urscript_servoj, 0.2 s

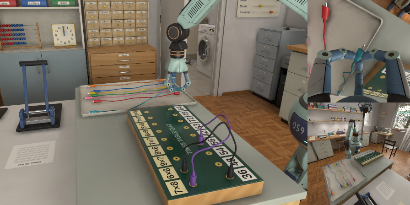R joints 45 45 87 6 43 -133, 393 -405 66, 0 -1 -100, 9 100 -1, 13, tips 0 -17 132, 12 8 132, -11 7 132. Torso joints 302. Base. Camera 765 611 436, -24 -90 -37, -97 26 0
servoj([0.7795, 0.7927, 1.5245, 0.0984, 0.7441, -2.3273])
rq_move(231)
set_thumb([0.000, -0.017, 0.132])
set_index([0.012, 0.008, 0.132])
set_middle([-0.011, 0.007, 0.132])
set_torso([0.302])
set_base([0.000, 0.000, 0.0000])

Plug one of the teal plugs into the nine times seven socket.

servoj([0.7398, 0.7660, 1.4508, 0.0848, 0.8412, -2.2631])
rq_move(255)
set_thumb([0.000, -0.014, 0.131])
set_index([0.010, 0.006, 0.130])
set_middle([-0.009, 0.005, 0.130])
